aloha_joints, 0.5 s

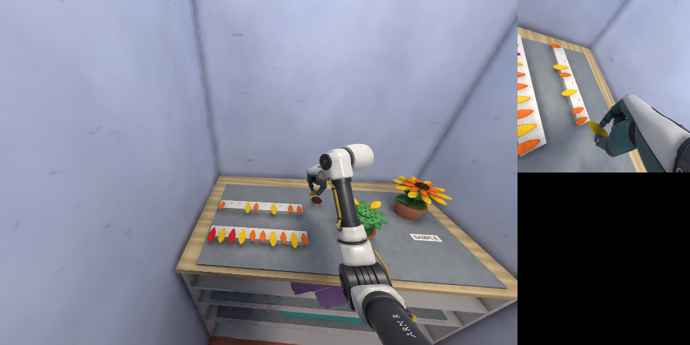R joints 44 21 101 28 -103 -16, 573 -325 205, 6 -12 -99, 93 36 1, 5, tips 15 32 124, 15 61 126, 7 44 67, -10 41 60, -22 40 54. Torso joints 345. Base. Head -10 31. Camera 100 -19 626, 82 -15 -55, -17 -99 0
[0.767, 0.359, 1.755, 0.490, -1.804, -0.274, 0.05, 0.015, 0.032, 0.124, 0.015, 0.061, 0.126, 0.007, 0.044, 0.067, -0.010, 0.041, 0.060, -0.022, 0.040, 0.054, 0.345, 0.000, 0.000, 0.000, -0.172, 0.540]

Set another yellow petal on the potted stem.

[0.603, 0.628, 1.954, 0.474, -1.850, 0.275, 0.00, 0.015, 0.038, 0.123, 0.016, 0.055, 0.124, 0.007, 0.044, 0.066, -0.010, 0.041, 0.060, -0.021, 0.040, 0.054, 0.345, 0.000, 0.000, 0.000, -0.171, 0.540]
